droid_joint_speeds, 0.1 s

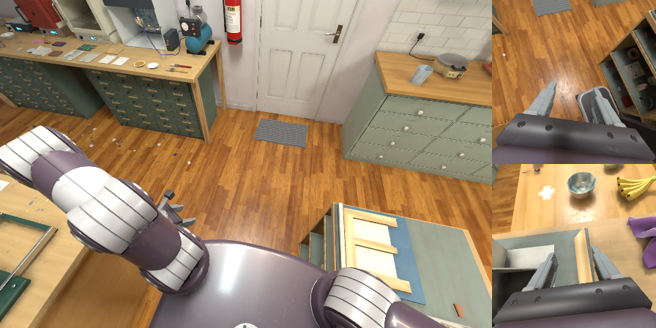R joints 115 70 10 68 105 19 52, -139 -770 151, 4 -65 -76, -100 -6 0, 66. L joints 71 21 45 127 98 35 -23, 232 305 213, 50 -28 -82, -50 -87 -1, 66. Torso joints 883. Base. Camera 10 15 929, 57 14 -81, 23 -97 0

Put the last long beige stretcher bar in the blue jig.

[0.03, 0.61, -0.08, -0.53, -0.01, -0.07, 0.02, 0.30, 0.00, 0.00, 0.00, 0.00, 0.00, 0.00, 0.00, 0.30, 0.001, 0.000, 0.000, 0.00]
